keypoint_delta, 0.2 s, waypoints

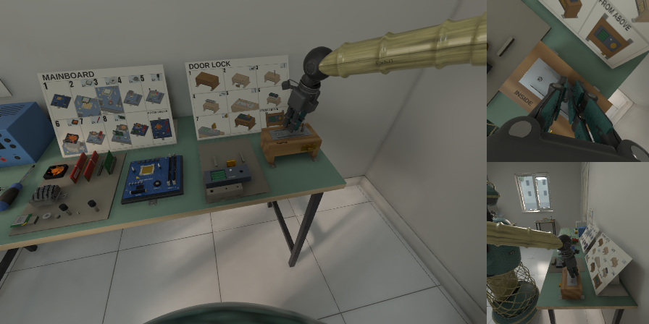R 175 427 668, -16 97 20, 80 1 60, 14. Camera 1343, 0 68 74, 100 0 0

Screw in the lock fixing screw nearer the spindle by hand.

R507501510497500448454500474
